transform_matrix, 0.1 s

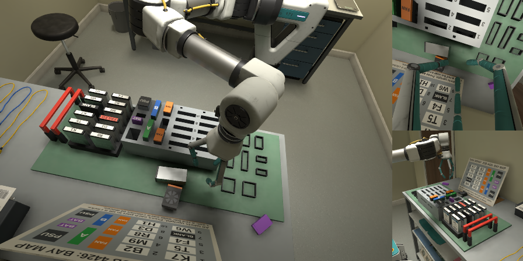R 624 -202 984, 0 -10 -99, 25 96 -10, 53, tips 0 -33 200, 28 16 200, -29 17 200. Base. Camera 870 -250 1538, -56 -1 -83, -16 98 10
matrix: -0.969 0.246 0.005 0.624 0.244 0.964 -0.102 -0.202 -0.030 -0.098 -0.995 0.984; gripper: 0.053; thumb: 0.000 -0.033 0.200; index: 0.028 0.016 0.200; middle: -0.029 0.017 0.200
base: 0.000 0.000 0.000

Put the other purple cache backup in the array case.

matrix: -0.997 -0.076 0.015 0.661 -0.077 0.989 -0.125 -0.138 -0.006 -0.126 -0.992 0.984; gripper: 0.054; index: 0.029 0.016 0.200
